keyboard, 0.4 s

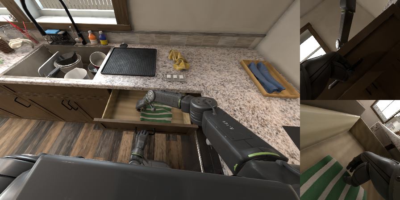R -61 664 377, 5 100 5, -100 5 0, 20, tips 12 23 105, 18 55 105, 3 55 105, -10 55 102, -23 56 92. L -19 639 193, 19 69 70, -18 72 -67, 0, tips 14 -39 102, 18 -45 105, 4 -39 102, -11 -41 102, -24 -44 92. Base. Head 6 54. Camera 1423, 0 81 58, 100 0 0

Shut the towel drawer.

R> a24 r34 s1 z7 thumb 0 -3 0 index 0 3 0 middle 0 3 0 ring 0 4 0 little 0 3 0
